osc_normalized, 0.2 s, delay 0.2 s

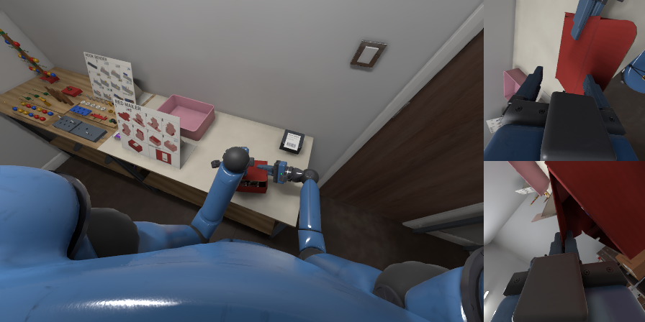R 496 -14 133, 20 94 -27, -56 -11 -82, 9. L 457 60 234, 51 -2 -86, -86 -7 -51, 80. Base. Camera 98 11 809, 53 9 -84, 16 -99 0

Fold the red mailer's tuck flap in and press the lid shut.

[0.000, 0.000, 0.000, 0.000, 0.000, 0.000, 0.91, -0.046, -0.008, -0.160, 0.019, 0.072, 0.010, -0.71, 0.000, 0.000, 0.000]
